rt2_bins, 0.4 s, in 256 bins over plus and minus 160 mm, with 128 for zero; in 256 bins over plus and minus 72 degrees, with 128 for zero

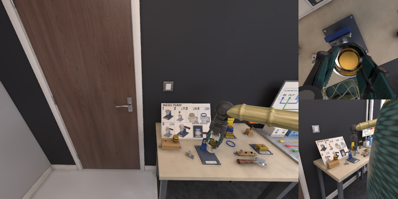R 724 -260 961, 1 0 -100, -50 -87 0, 47. Base. Camera 140 21 1482, 88 21 -42, 23 -97 0

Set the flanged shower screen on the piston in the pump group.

0 128 128 128 128 128 128 141 128 128 128
